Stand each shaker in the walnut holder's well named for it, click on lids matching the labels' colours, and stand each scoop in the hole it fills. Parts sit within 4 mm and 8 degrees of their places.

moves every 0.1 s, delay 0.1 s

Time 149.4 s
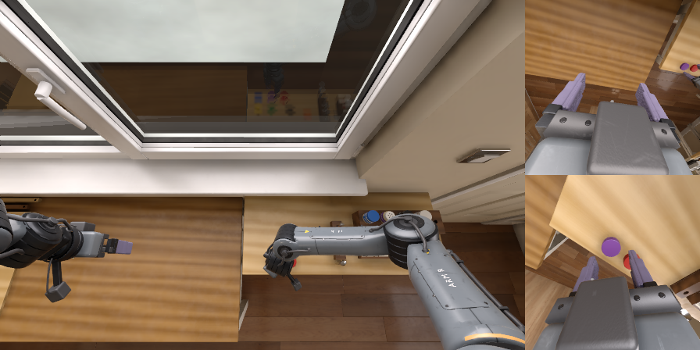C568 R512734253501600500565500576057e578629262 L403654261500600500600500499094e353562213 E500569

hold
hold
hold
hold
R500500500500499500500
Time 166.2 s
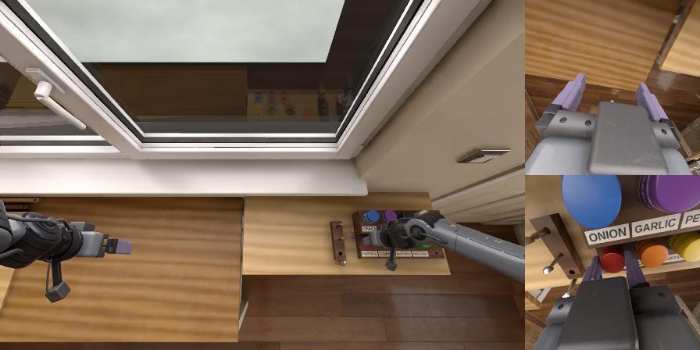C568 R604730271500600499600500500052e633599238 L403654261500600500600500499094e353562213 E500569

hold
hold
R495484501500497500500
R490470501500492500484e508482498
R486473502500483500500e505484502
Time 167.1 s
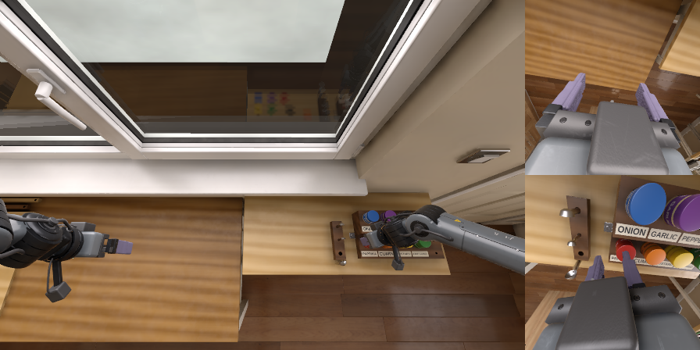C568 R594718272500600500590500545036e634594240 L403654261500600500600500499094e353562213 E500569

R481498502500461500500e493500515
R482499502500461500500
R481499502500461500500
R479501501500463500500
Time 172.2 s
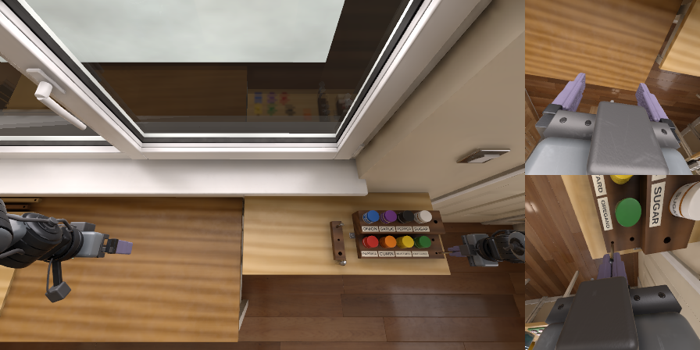C568 R670719260500600500501500600006e641586228 L403654261500600500600500499094e353562213 E500569

R499501500
hold
hold
R500502500
R500504499
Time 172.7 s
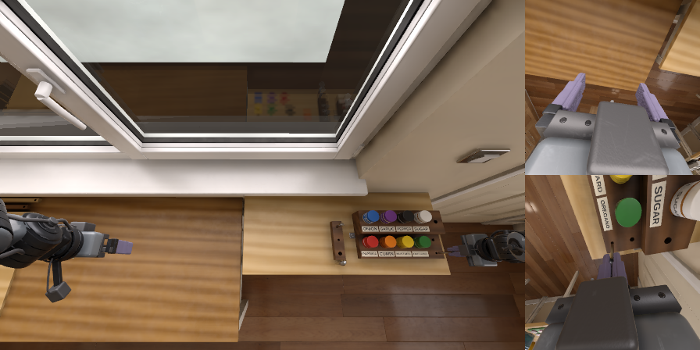C568 R670720260500600500501500600006e640587229 L403654261500600500600500499094e353562213 E500569

R500505499
R500506500
R500507500
R500507500
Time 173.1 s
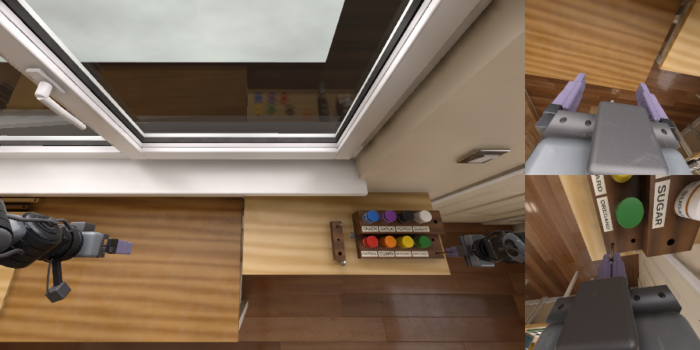C568 R670722260500600500501500600006e639589230 L403654261500600500600500499094e353562213 E500569

hold
hold
hold
hold
R500505500
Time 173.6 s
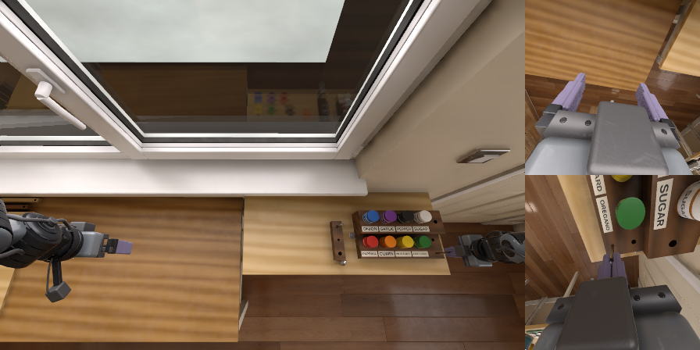C568 R670723260500600500501500600006e639590230 L403654261500600500600500499094e353562213 E500569

R500510499
R499511499
R499509500500500500520
R500505500
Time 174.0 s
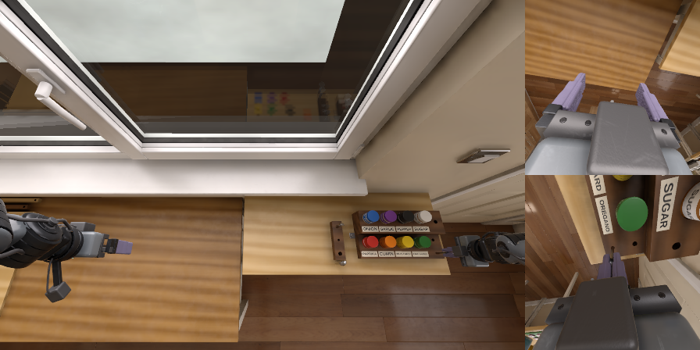C568 R670727260500600500501500600006e637594232 L403654261500600500600500499094e353562213 E500569

hold
hold
hold
hold
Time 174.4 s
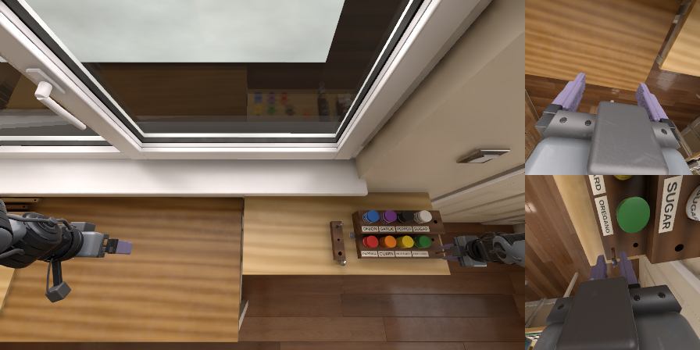C568 R670728260500600500501500600026e637594232 L403654261500600500600500499094e353562213 E500569

hold
hold
hold
hold
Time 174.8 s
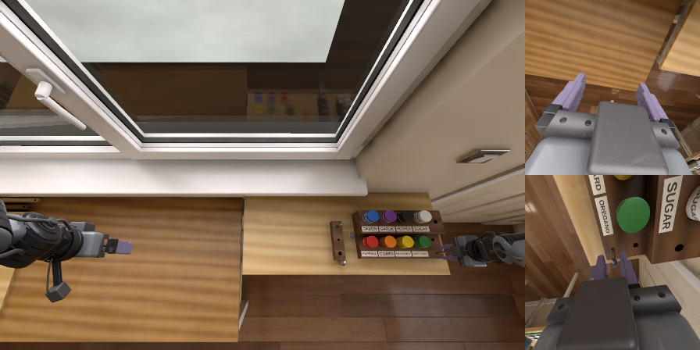C568 R670728260500600500501500600026e637594232 L403654261500600500600500499094e353562213 E500569

R501500500
hold
hold
hold
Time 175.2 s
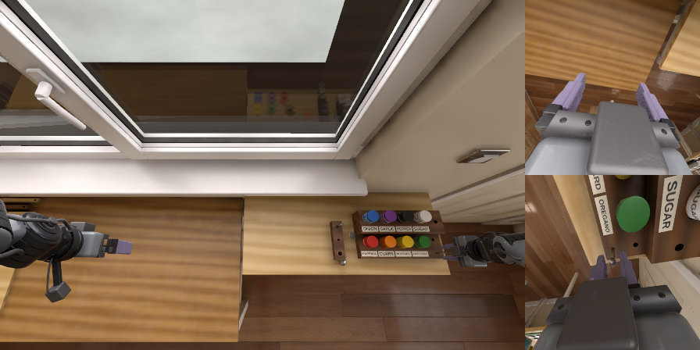C568 R670728260500600500501500600026e637594232 L403654261500600500600500499094e353562213 E500569

hold
R494484502
R484469505500500500510
R468469510
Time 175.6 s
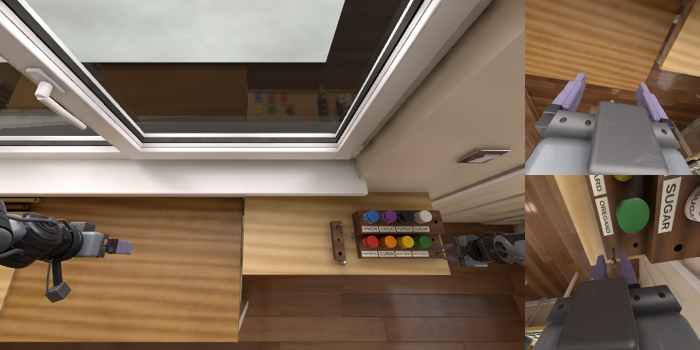C568 R668723261500600500501500600026e640587229 L403654261500600500600500499094e353562213 E500569

R451478513
R441488516e502487501
R441494517e499496508
R440497518e497502511
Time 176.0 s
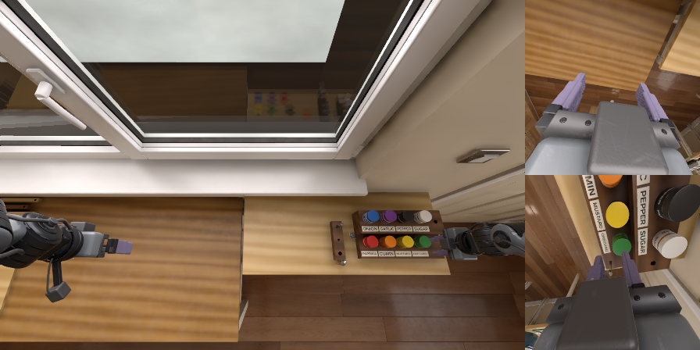C568 R646715267500600500501500600036e642582228 L403654261500600500600500499094e353563213 E500569

R441497515e495504515
R441497516
R441498517
R441498516
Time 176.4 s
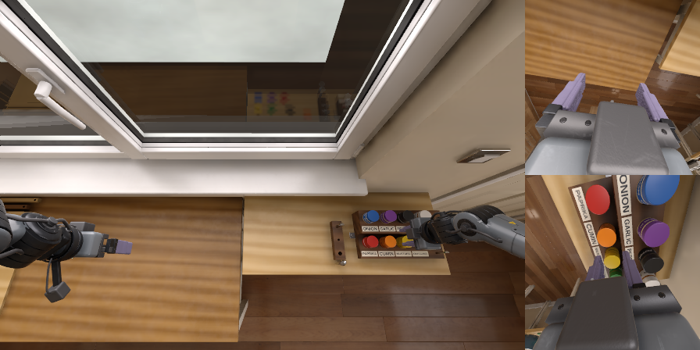C568 R620713275500600500501500600036e639584236 L403654261500600500600500499094e353562213 E500569

R441497516
R442498516e481510533
R442500516
R446505516
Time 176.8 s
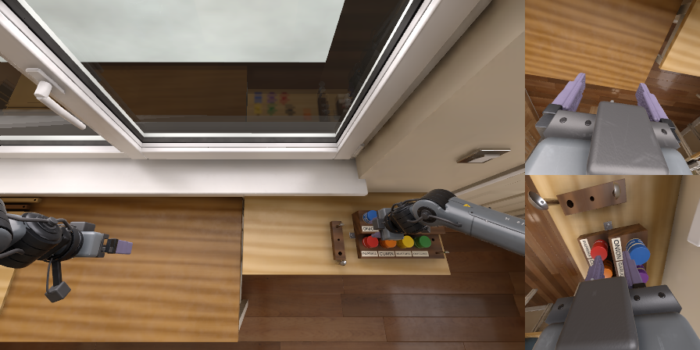C568 R594712282500600500501500600036e631589249 L403654261500600500600500499094e353562213 E500569

R453512513
R470515508
R486515504
R496511501
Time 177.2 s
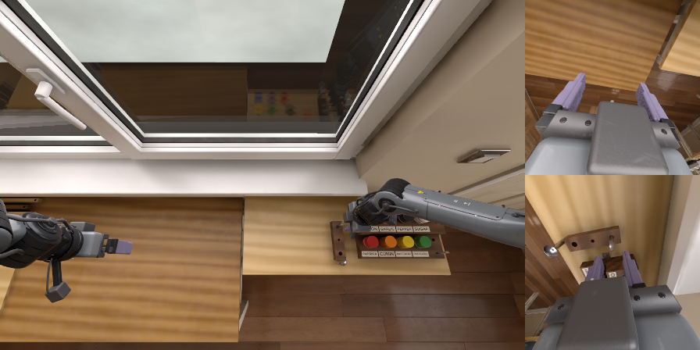C568 R577717287500600500501500600036e622596258 L402653261500600500600500499094e353562213 E500569

R498506501
R500503500
hold
hold
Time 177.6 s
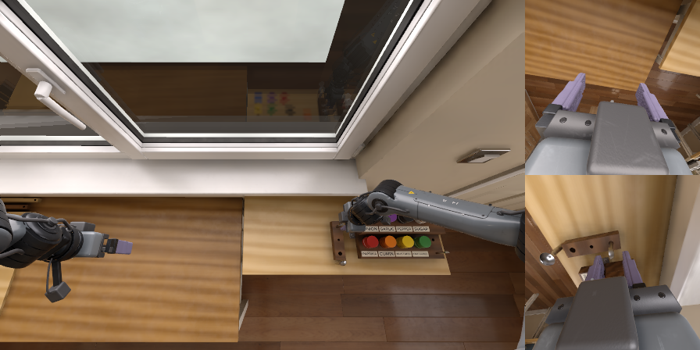C568 R576720287500600500501500600036e621597259 L403654261500600500600500499094e353562213 E500569

hold
R500509500
R500517500
R499518499
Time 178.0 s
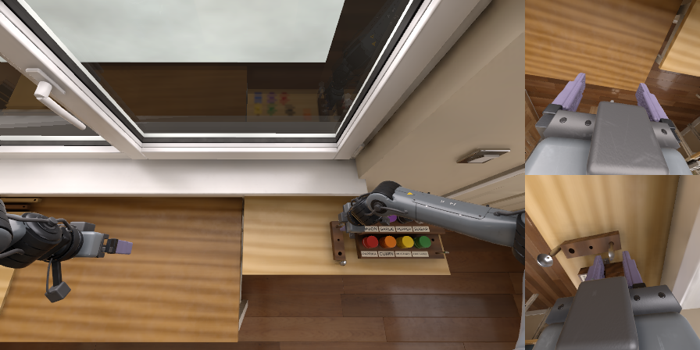C568 R576724287500600500501500600036e619599259 L403654261500600500600500499094e353562213 E500569

R500514500
R501508500
hold
hold
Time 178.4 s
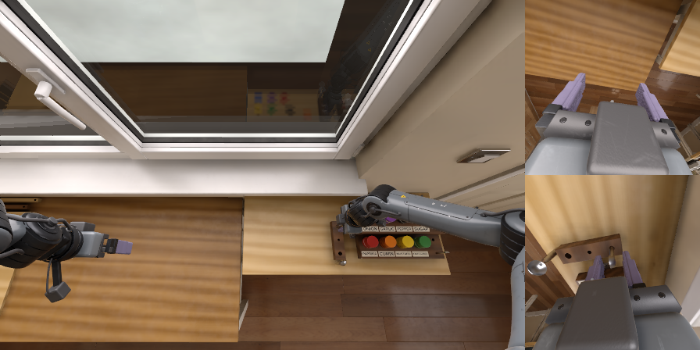C568 R576728287500600500501500600036e618602259 L403654261500600500600500499094e353562213 E500569

R500500500500500500464
hold
hold
hold
hold
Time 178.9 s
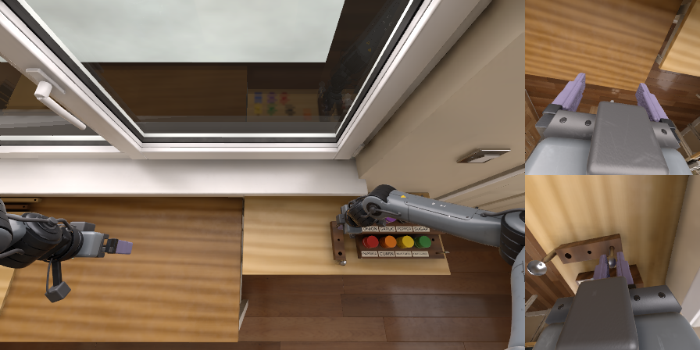C568 R576728287500600500501500600009e618602259 L403654261500600500600500499094e353562213 E500569

hold
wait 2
R500484500e505488502
R501467500
R510457500
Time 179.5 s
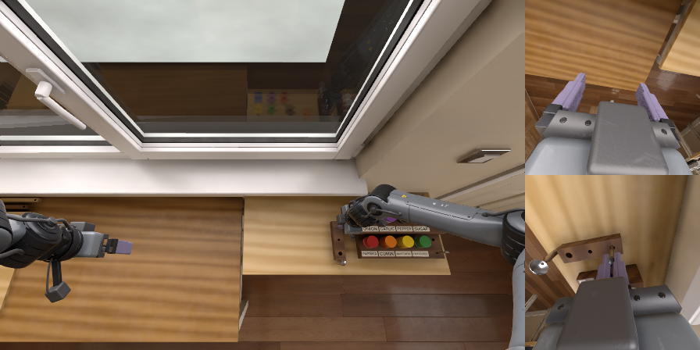C568 R576723287500600500501500600008e620597259 L403654261500600500600500499094e353562213 E500569

R520457497
R537466495
R551478493
R560488491
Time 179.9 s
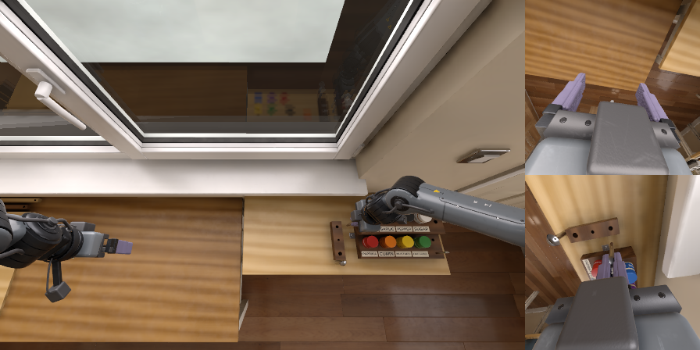C568 R588707285500600500501500600008e633586248 L403654261500600500600500499094e353562213 E500569

R562495491e520484468
R562497492e515486473
R562497492
R562497491
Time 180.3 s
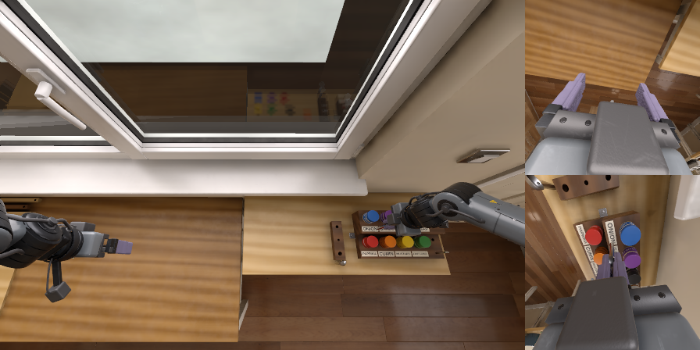C568 R616704282500600500501500600008e640580234 L403654261500600500600500499094e353562213 E500569

R562497490
R562496491
R562497492
R561501492
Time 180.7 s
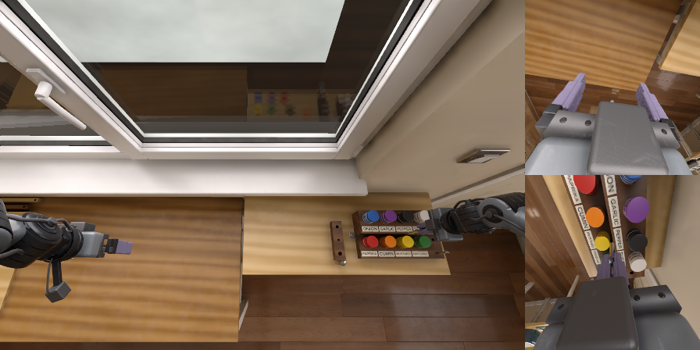C568 R643703277500600500501500600008e643578226 L403654261500600500600500499094e353562213 E500569

R559507492
R548520493
R535532495e489522526
R518531498e488521521
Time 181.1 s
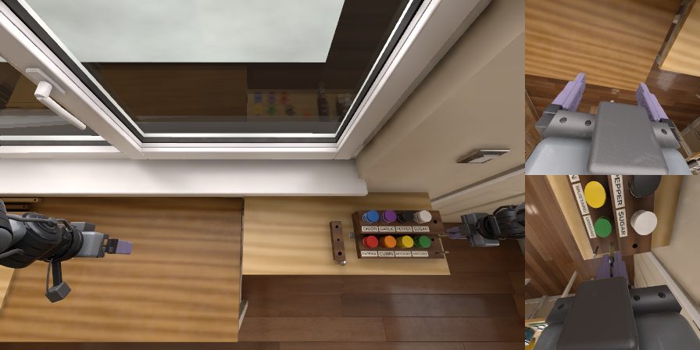C568 R667709274499600500501500600008e640584233 L403654261500600500600500499094e353562213 E500569

R506523501
R500515499
R499508500
hold
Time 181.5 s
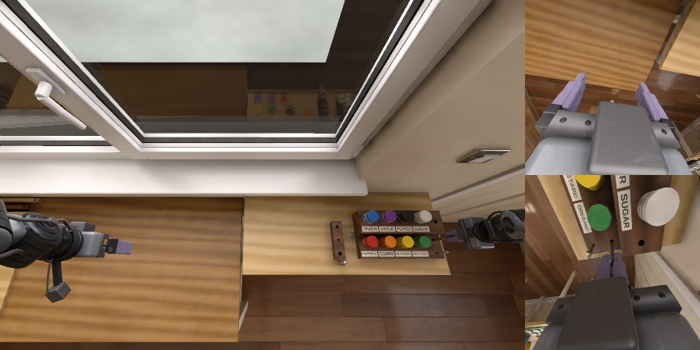C568 R670717273500600500501500600008e637589236 L403654261500600500600500499094e353562213 E500569

hold
hold
R501502500
R501504500
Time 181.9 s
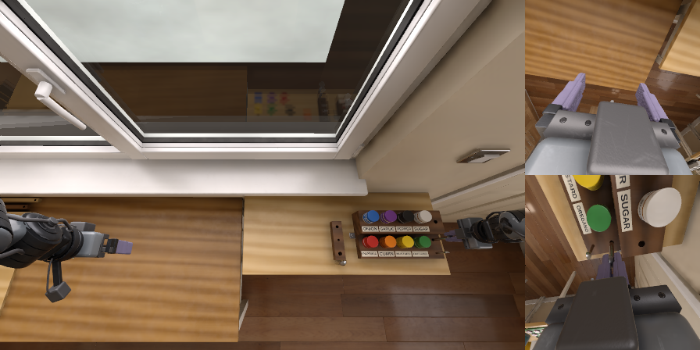C568 R670718273500600500501500600008e637590236 L403654261500600500600500499094e353562213 E500569

R500506501
R500506500
R500507500
R500506500
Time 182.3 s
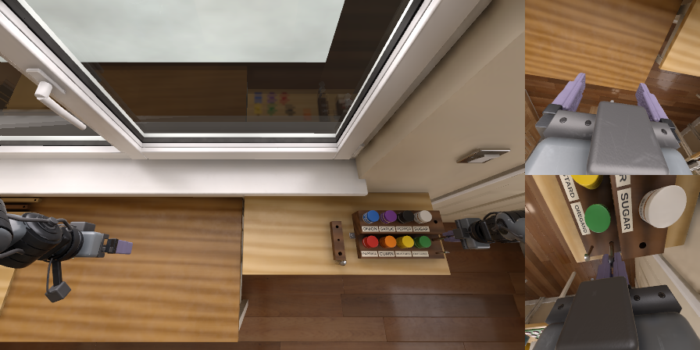C568 R670721273500600500501500600008e635593238 L403654261500600500600500499094e353562213 E500569

R500504500
hold
hold
hold
R500504500
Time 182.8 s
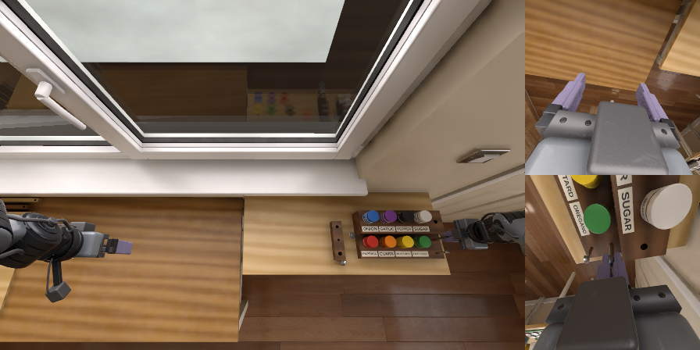C568 R670722273500600500501500600008e635594238 L403654261500600500600500499094e353562213 E500569

R500509500
R500511500
R500509500500500500518
R500505500
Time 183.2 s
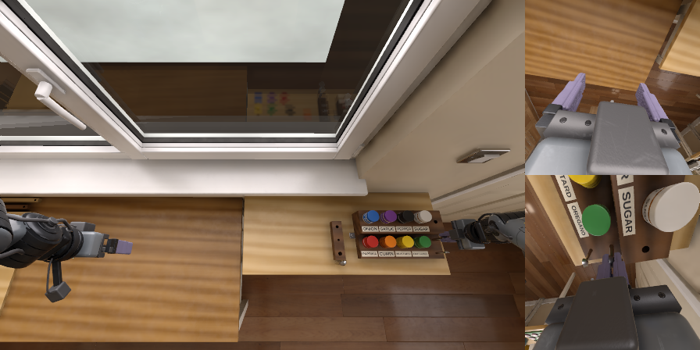C568 R670726273500600500501500600008e632598240 L403654261500600500600500499094e353562213 E500569

hold
hold
hold
hold
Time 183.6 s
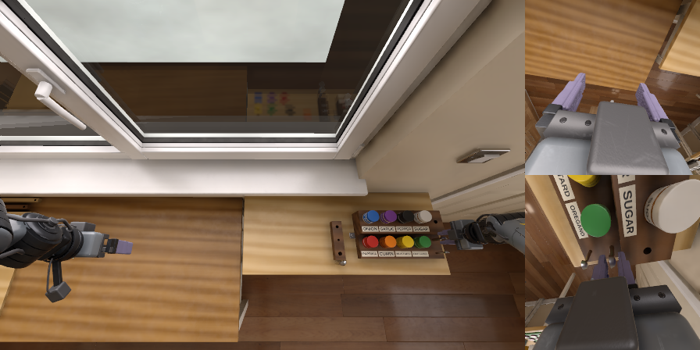C568 R670727273500600500501500600026e632599240 L403654261500600500600500499094e353562213 E500569

hold
hold
hold
R493484499
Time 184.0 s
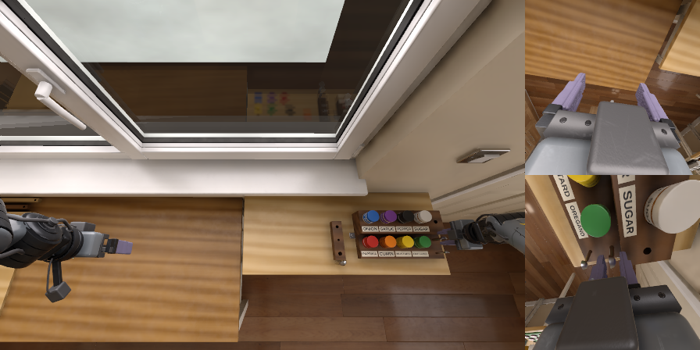C568 R670727273500600500501500600026e632599240 L403654261500600500600500499094e353562213 E500569

R483469497500499500510
R468470492500498500500
R450480488499496500500
R441490486499494500500
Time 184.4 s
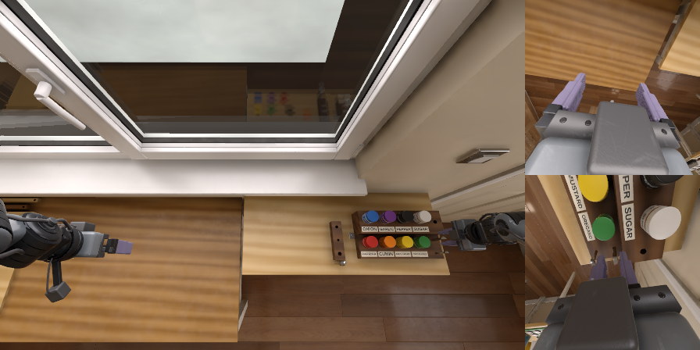C568 R662717272500600500499500600026e639587232 L403654261500600500600500499094e353562213 E500569

R440496486500493501500
R440498486500493501500
R439499486500492500500e501496499
R440499486500492500500e499499505
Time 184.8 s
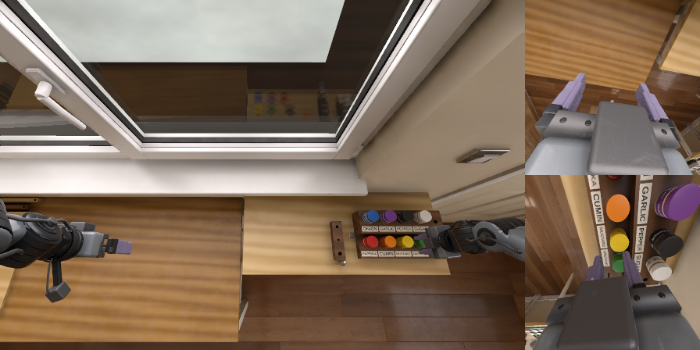C568 R633714265500600500488500599036e642581226 L403654261500600500600500499094e353562213 E500569

R440499487500492501500
R441499486499491501500
R440499486500492500500
R440499486500493500500
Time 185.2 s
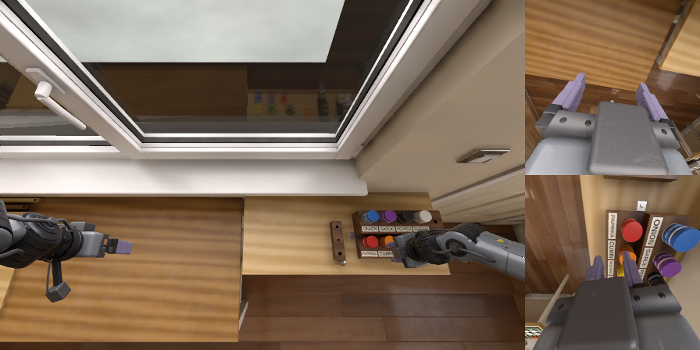C568 R606713259500600500475500597036e640584231 L403654261500600500600500499094e353562213 E500569

R441501486500493500500e487516526
R445504488500495500500e483519530
R451508489500496501500
R467512491
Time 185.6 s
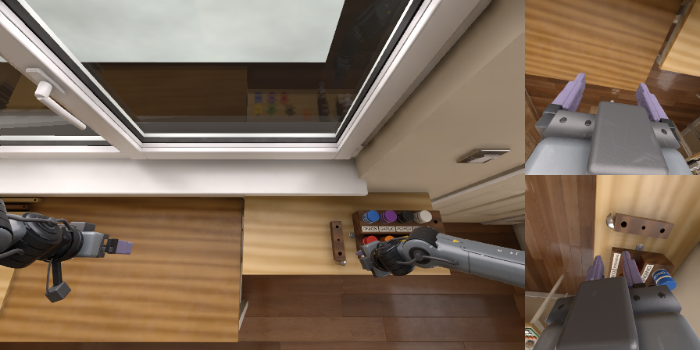C568 R581714253500600500466500594036e633593242 L403654261500600500600500499094e353562213 E500569

R482513495
R493510499
R498506500
R500503500
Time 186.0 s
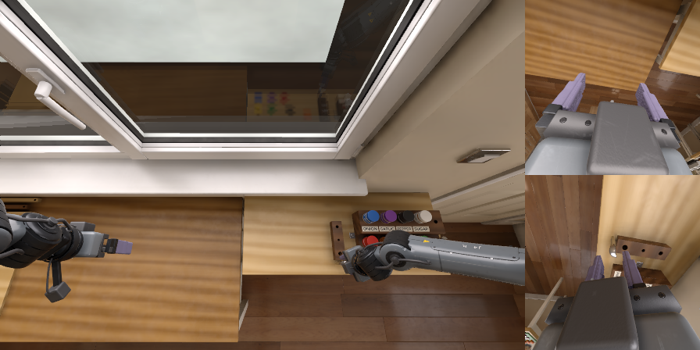C568 R573719252500600500465500594036e630597245 L403653261500600500600500499094e353562213 E500569

hold
hold
R501511500
R501522500
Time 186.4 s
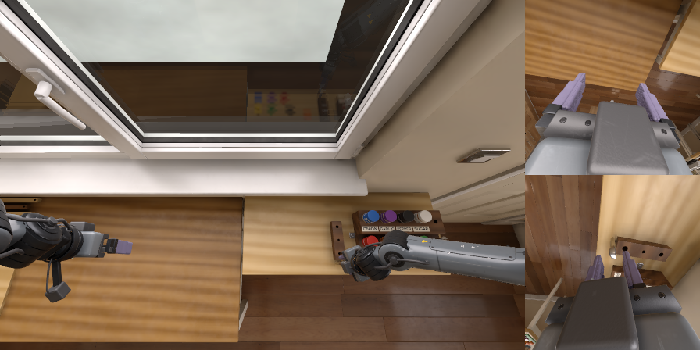C568 R573720252500600500465500594036e629599246 L403654261500600500600500499094e353562213 E500569

R499524499
R500520500
R500511500
R500503500
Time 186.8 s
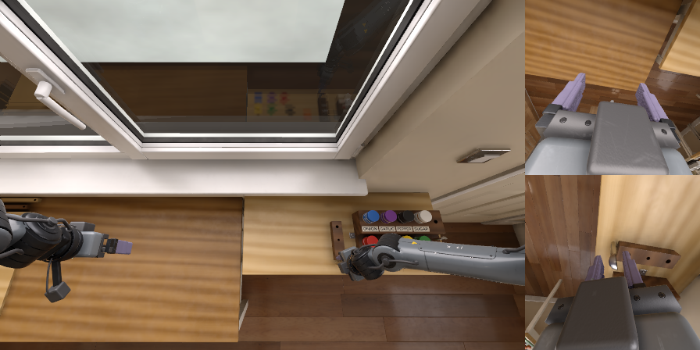C568 R573730251500600500465500594036e626604247 L403653261500600500600500499094e353562213 E500569

hold
R500500499500500499464
hold
hold
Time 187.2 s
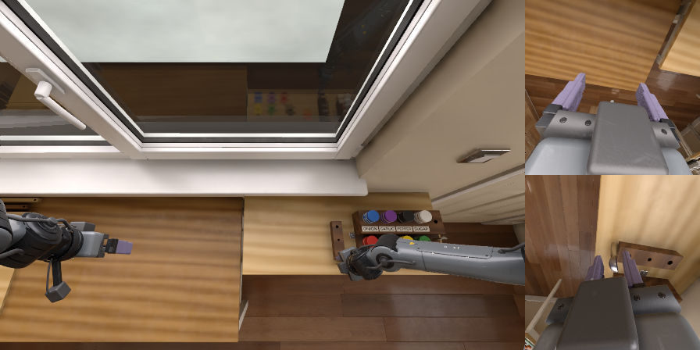C568 R573730251500600500465500594036e626604247 L403654261500600500600500499094e353562213 E500569

hold
hold
hold
hold
hold
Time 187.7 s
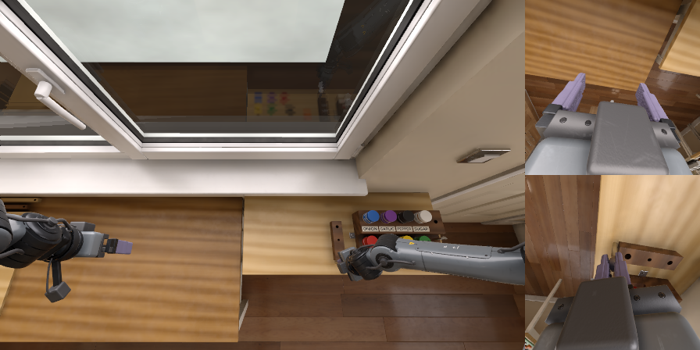C568 R573730251500600500465500594012e626604247 L403654261500600500600500499094e353562213 E500569

R500484500e506489500
R502468501e513479497
R511460505e518473490
R520460508499502500500e522469483
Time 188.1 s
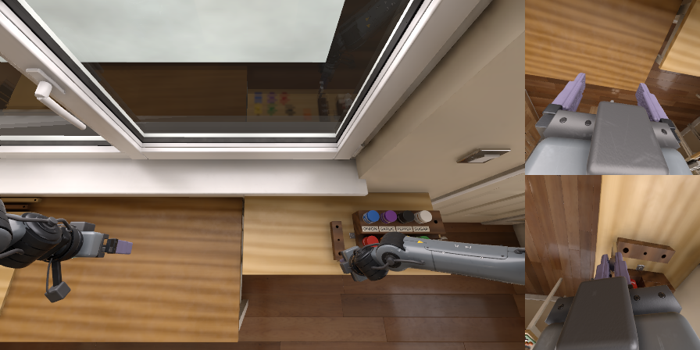C568 R575718252500600500465500594012e631596245 L403654261500600500600500499094e353562213 E500569

R534466513499506500500e523468476
R546474518500509500500e522469471
R553482521500512500500
R555488522500514500500
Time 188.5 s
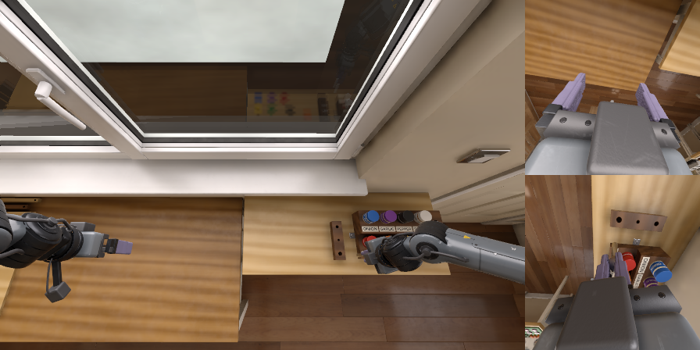C568 R591707258500600500475500597012e638586236 L403654261500600500600500499094e353562213 E500569

R555490522500517500500
R556489522500518500500
R556489523500519499500
R556490522500519499500
